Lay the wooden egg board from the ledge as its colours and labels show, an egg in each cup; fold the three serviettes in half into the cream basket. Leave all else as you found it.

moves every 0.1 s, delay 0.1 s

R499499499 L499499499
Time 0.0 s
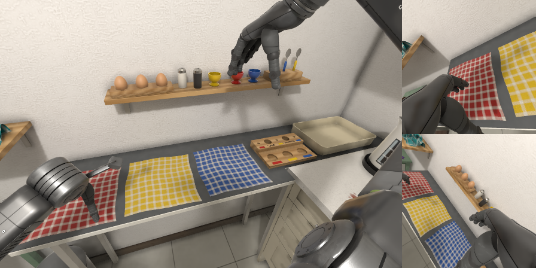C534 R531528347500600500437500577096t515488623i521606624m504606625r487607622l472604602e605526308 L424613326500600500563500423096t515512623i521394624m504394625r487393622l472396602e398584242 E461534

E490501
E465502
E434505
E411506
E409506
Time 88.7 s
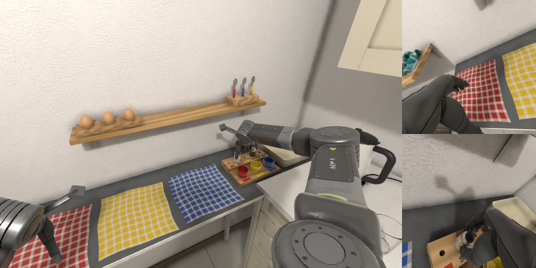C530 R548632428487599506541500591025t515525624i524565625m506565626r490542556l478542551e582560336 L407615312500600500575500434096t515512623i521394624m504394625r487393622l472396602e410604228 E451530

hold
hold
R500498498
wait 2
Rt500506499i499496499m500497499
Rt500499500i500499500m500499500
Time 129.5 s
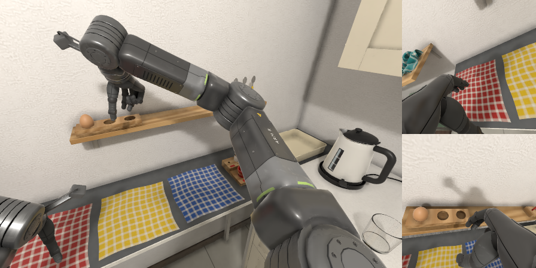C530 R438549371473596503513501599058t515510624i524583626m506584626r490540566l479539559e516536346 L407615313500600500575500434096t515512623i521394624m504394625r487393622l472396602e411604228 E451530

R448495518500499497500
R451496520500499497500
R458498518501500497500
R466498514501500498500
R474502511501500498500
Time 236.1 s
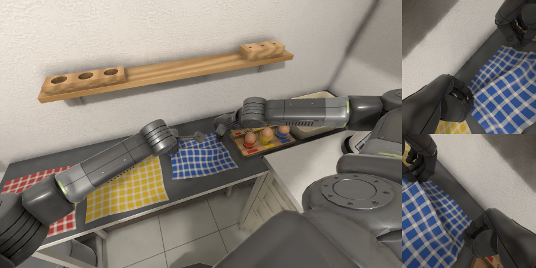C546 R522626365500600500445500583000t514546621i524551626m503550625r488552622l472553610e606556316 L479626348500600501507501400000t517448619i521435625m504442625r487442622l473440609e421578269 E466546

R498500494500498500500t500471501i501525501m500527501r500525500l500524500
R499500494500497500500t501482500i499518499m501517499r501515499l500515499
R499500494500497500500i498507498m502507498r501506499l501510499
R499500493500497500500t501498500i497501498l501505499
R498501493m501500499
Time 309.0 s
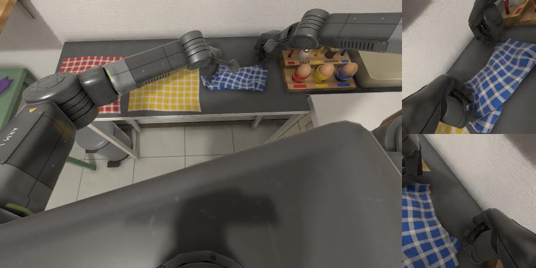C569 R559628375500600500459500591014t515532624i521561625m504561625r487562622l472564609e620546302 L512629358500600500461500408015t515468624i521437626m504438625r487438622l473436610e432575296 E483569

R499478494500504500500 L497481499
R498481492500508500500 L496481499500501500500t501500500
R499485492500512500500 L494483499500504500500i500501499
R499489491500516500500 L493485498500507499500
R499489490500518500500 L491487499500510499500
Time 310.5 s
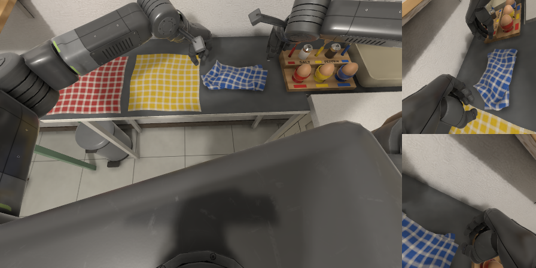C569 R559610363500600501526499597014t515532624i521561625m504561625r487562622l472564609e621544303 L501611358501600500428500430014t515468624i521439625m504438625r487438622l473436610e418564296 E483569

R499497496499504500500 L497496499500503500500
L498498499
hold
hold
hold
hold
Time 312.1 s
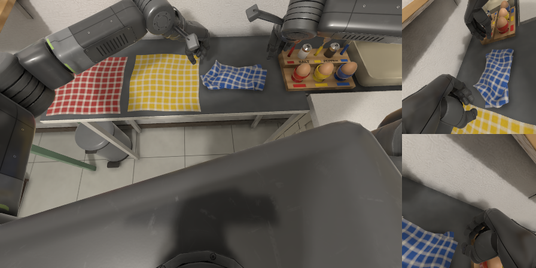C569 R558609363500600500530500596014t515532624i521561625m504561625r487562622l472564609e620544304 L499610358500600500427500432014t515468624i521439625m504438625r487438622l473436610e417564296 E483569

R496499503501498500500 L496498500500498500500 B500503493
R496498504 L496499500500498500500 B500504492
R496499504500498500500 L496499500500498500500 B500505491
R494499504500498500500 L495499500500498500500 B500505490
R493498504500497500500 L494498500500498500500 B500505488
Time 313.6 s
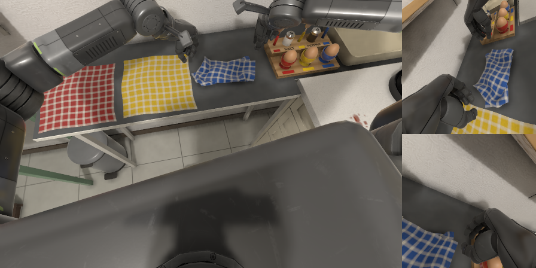C569 R548609374500600500515500599014t515532624i521561625m504561625r487562622l472564609e613544312 L491610360500600500438500422014t515468624i521439625m504438625r487438622l473436610e412564293 E483569

R488499509500495500500 L490499500500495500500 B500510479
R487499509500495500500 L490499500500496500500 B500510478
R488499509500495500500e489497510 L490499500500496500500 B501511478
R486498509500495500500 L490499499500495500500 B501511477
R486498509501495500500 L488499499500495500500 B500511476
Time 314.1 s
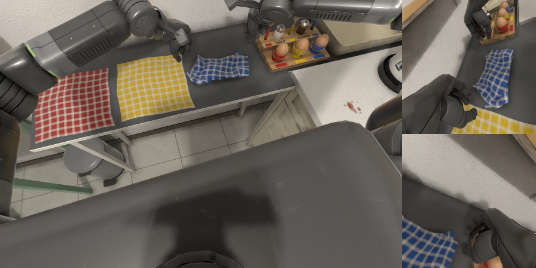C569 R542609379500600500506500600014t515532624i521561625m504561625r487562622l472564609e608543317 L486610360500600500445500417014t515468624i521439625m504438625r487438622l473436610e410564292 E483569

R485498509501495500500 L489499499500495500500 B500511476
R487499508500495500500 L490499499500495500500 B500512476
R485498509500495500500 L489499499500495500500 B500512475
R484499509500495500500 L488499499500495500500 B500512475
R484498509500495500500 L489498498500494500500 B501512474
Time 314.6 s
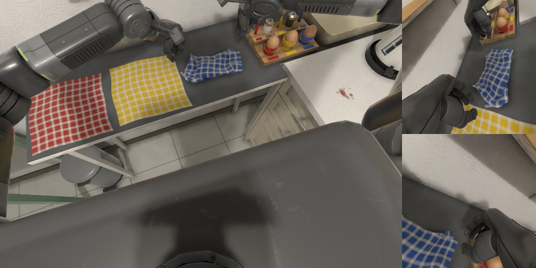C569 R535609384500600500497500600014t515532624i521561625m504561625r487562622l472564609e603543321 L481610361500600500452500412014t515468624i521439625m504438625r487438622l473436610e407565290 E483569

R484498508500495500500 L489499498500494500500 B501512475
R484498508501495500500 L488499499501495500500 B500512475
R483499507501495500500 L488499498501495500500 B500513475
R483499507501495500500 L489498497500495500500 B500512474
R483499506500494500500 L489498497500495500500e494497497 B501512474
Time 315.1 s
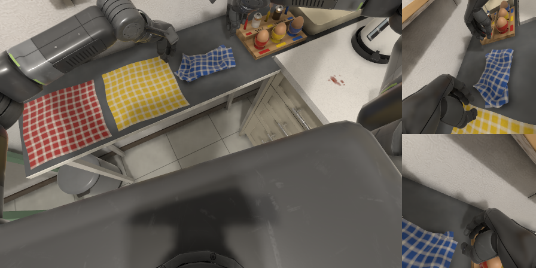C569 R527609389500600500489500599014t515532624i521561625m504561625r487562622l472564609e598544325 L476610360500600500460500408014t515468624i521439625m504438625r487438622l473436610e404565287 E483569

R484499507500494500500 L489499498500495500500e494497497 B501512475
R484499507500495500500 L489499498500494500500 B500512475
R483498506500495500500 L488500497500495500500 B500511476
R484498505500495500500e485497508 L489499496500495500500 B500512476
R483498505501495500500 L490498496500495500500 B500512476
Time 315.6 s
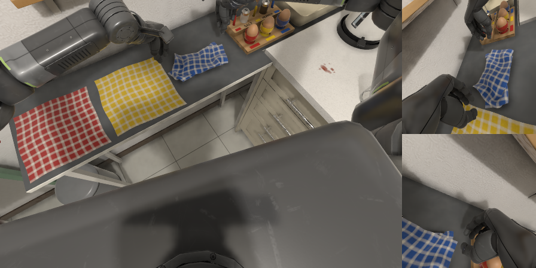C569 R519609393500600500479500598014t515532624i521561625m504561625r487562622l472564609e591543329 L470610359500600500469500405014t515468624i521439625m504438625r487438622l473436610e400564286 E483569

R483499505501495500500 L490499496500495500500 B500511476
R483498504500495500500 L490498496500495500500 B501511477
R485499504500495500500 L490499497500495500500 B501511478
R485498504500496500500 L491499497500495500500 B500510478
R485498503500496500500 L491499496500496500500 B500510479
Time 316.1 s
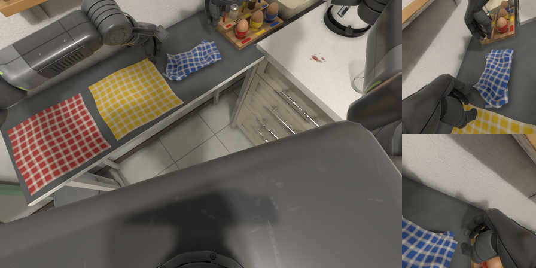C569 R511609396500600500470500596014t515532624i521561625m504561625r487562622l472564609e585543331 L465609358500600500478500402014t515468624i521439625m504438625r487438622l473436610e398564284 E483569

R486498502500496500500 L492498495500496500500 B500510480
R487499502501496500500 L491499496500496500500 B500510480
R486499502501496500500 L492500496500496500500 B500509481
R487499502500496500500 L493499496500496500500 B500508482
R487499502500496500500 L493499496500496500500 B501508483
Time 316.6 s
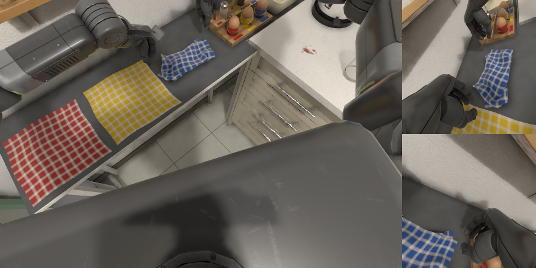C569 R504609397500600500464500593014t515532624i521561625m504561625r487562622l472564609e579544333 L462609357500600500485500401014t515468624i521439625m504438625r487438622l473436610e396565282 E483569

R490499502500497500500 L493499497500497500500 B501508484
R489499501500497501500 L494499497500497500500 B500507485
R489498500500497500500 L494499496500497500500 B500507486
R491498499501497500500 L496499495500497500500 B500506487
R492498500501497500500 L496499497 B500506488
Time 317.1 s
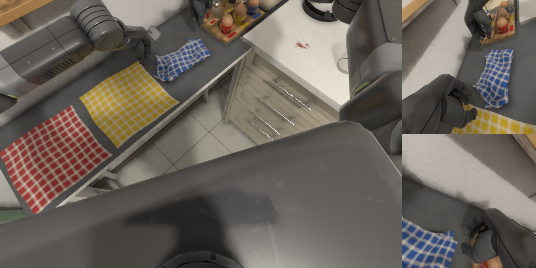C569 R499609398500600500458500591014t515532624i521561625m504561625r487562622l472564609e575545335 L458609355500600500491500400014t515468624i521439625m504438625r487438622l473436610e394565280 E483569

R493499501 L495499498500498500500 B500505489
R494499501500498500500 L496499498500498500500 B500505490
R494499500e494498501 L496499497500498500500 B500504491
R494499499500498500500e494496501 L497499497501498500500 B500503493
R495498499e495499501 B500503494
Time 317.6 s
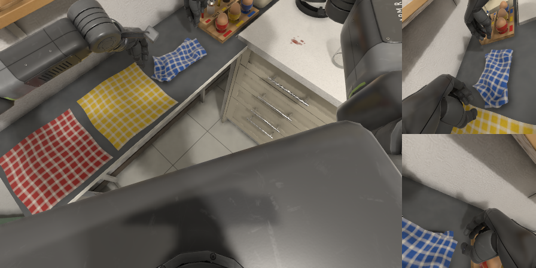C569 R495609399500600500455500589014t515532624i521561625m504561625r487562622l472564609e572545335 L456610355500600500494500400014t515468624i521439625m504438625r487438622l473436610e393565279 E483569

R497499499e496501501 L499499498500499500500e499497500 B500503495
R498499499500499500500 L499499498 B500502496
B500501497
R499499499 L499500498
L500499499
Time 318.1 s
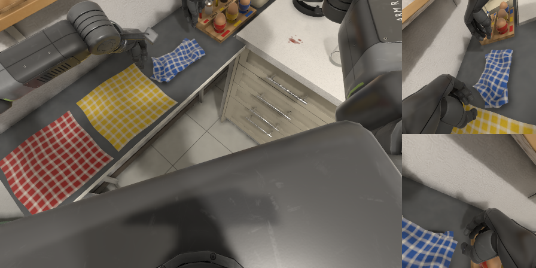C569 R494609399500600500454500589014t515532624i521561625m504561625r487562622l472564609e571545335 L456610354500600500495500400014t515468624i521439625m504438625r487438622l473436610e393565279 E483569

hold
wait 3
R500498499e499502500 L500498499e500502501
Re500505500 Le500504502
Re501508500 Le499507503
Re501509501 Le499509503
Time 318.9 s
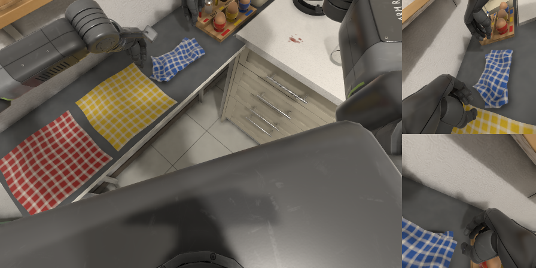C569 R494607399500600500454500589014t515532624i521561625m504561625r487562622l472564609e572544335 L456608354501600500495500400014t515468624i521439625m504438625r487438622l473436610e393564279 E483569

Re501510501 Le499510504
Re502510501 Le499510504
Re501511501 Le499510504
R500498499e501509501 L500498499e499509503
Re500508501 Le499507503
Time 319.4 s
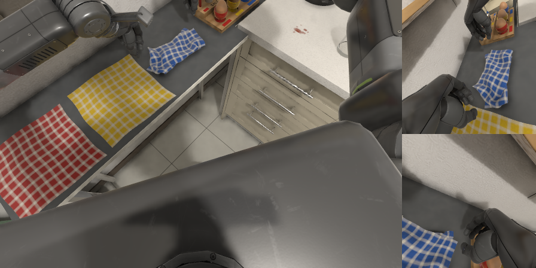C569 R495598398500600500454500589014t515532624i521561625m504561625r487562622l472564609e573540335 L456598353500600500495500400014t515468624i521439625m504438625r487438622l473436610e392560280 E483569

R500499499 L500500499
hold
L500498499
hold
hold
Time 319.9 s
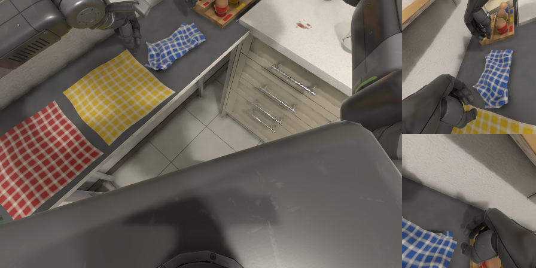C570 R495595398500600500454500589014t515532624i521561625m504561625r487562622l472564609e573538334 L456595353500600500495500400014t515468624i521439625m504438625r487438622l473436610e392558280 E483569

L500500499
hold
Lt500503501i500495502m500499501r500501499
Lt499515502i501482503m500489502r501506497l501503499
Lt499528502i501472502m501474503r502522477l505517490
Lt500533499i502466498m502468501r503523459l507524473
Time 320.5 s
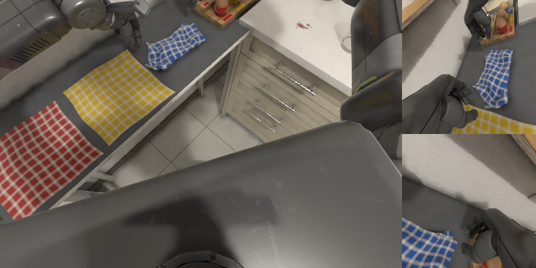C570 R495595398500600500454500589014t515532624i521561625m504561625r487562622l472564609e573538334 L456596353500600500495500400033t515477626i522426628m504431627r488443619l473439609e392558280 E483569

Lt501529497m502471499r501510456l505520458
Lt501518496i501487497r500501472l501507464
Li501494498m501489497r500499489
Lr500501496l500499496
Lm500497499l501500498
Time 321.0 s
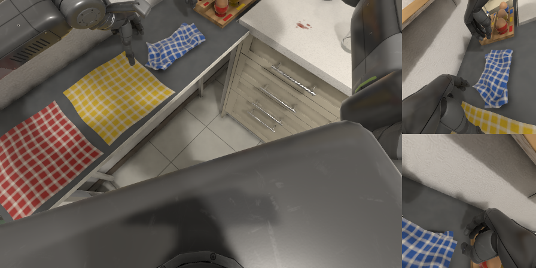C570 R495595398500600500454500589014t515532624i521561625m504561625r487562622l472564609e573538334 L456596353500600500495500400096t515511623i524396625m506395626r490461569l479461561e392558280 E483569

Li500499500r500500498l500500498
Rt500500501i500502501 Lr500499499
Rt499493503i501511503m500505502r500497498 Lr500499499
Rt500480503i502524503m500518503r502484487l503491496
Rt500467500i502531501m501532502r503476467l507479482 Lr500499499
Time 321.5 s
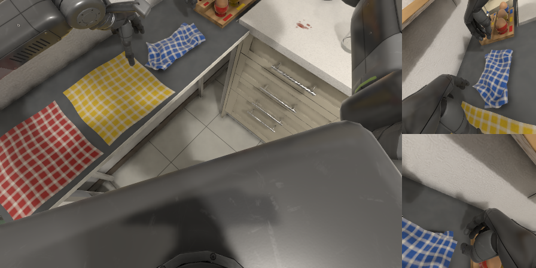C570 R495595398500600500454500589025t515527626i521569627m504565626r487560620l472563609e573538334 L456596353500600500495500400096t515512623i524394624m506393625r490460567l478461560e392558280 E483569

Rt501466497i502527498m502534499r502483455l507475462
Rt500476496i501520496m502522498r500496461l501486460
Rt500488497m501514497r500503482l501497475
Rr500500496l501502489
Rr500500498l500501496
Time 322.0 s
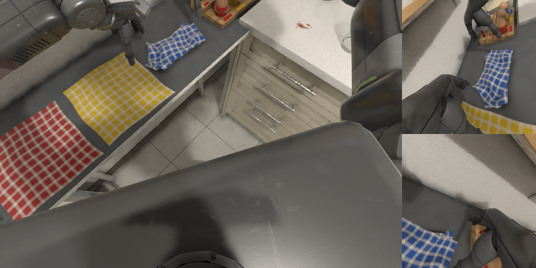C570 R495595398500600500454500589096t515489623i524603625m506604626r490540568l478538564e573538334 L456596353500600500495500400096t515512623i524394624m506393625r490460566l478462560e392558280 E483569

Rm500501500r500500498l500501497
hold
Rl501500499 E504486
Rr500500499 E510460
E517432
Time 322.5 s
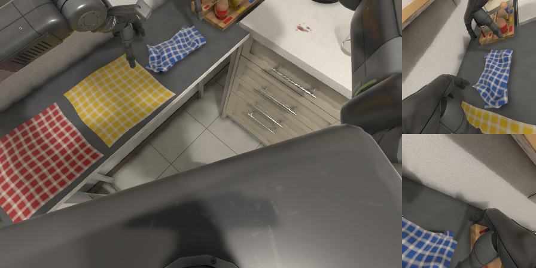C567 R497596397500600500455500589096t515488623i524604625m506606625r490540567l479539560e575539332 L458596352500600500493500400096t515512623i524394624m506393625r490460566l478462560e393559280 E484566

E521417
E519424
E513450
hold
hold
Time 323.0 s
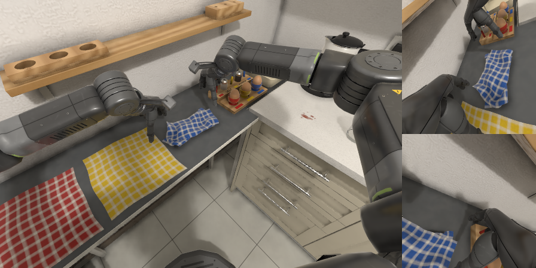C547 R511602390500600500463500593096t515488623i524604625m506606625r490540566l479539560e583545320 L468603349500600500485500401096t515512623i524394624m506393625r490460566l478462560e397565283 E488546

hold
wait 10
Rt500502501i500499500m500499500 Lt500498501i500501500m500501500
R500499498500502500500t500511501i500494500m500494500 Lt500488502i500506501m500506500
R500500498500505500500t500516501i500490500m500488500 L499499499t500483502i500511501m500512500
R499501499500508500500t500513500i500491499m500488500 L498499499500501500500i500514501m500512500
